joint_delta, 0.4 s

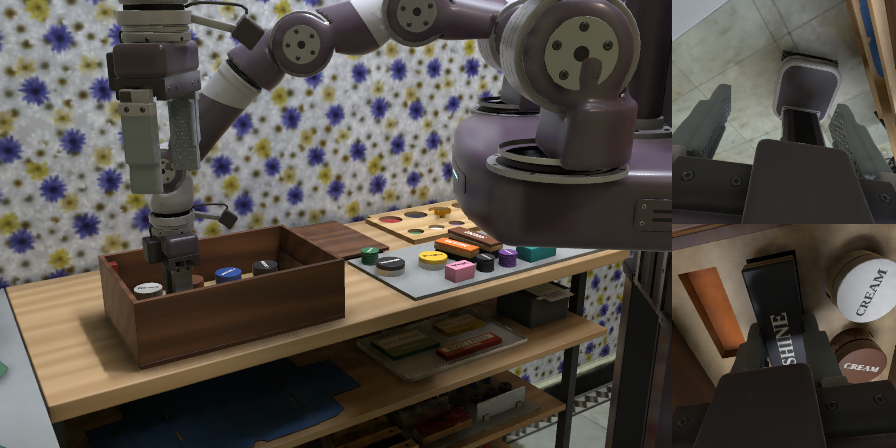R joints -9 77 16 45 -1 42 -29, 576 -110 45, 0 -1 -100, 62 -78 1, 35. L joints 4 17 13 102 0 47 -4, 441 216 338, 0 0 -100, 0 -100 0, 94. Torso joints 788. Camera 176 853 484, 14 -95 -29, -99 -14 -1

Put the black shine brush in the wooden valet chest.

R500508499495500497500486 L500501500499500500500500
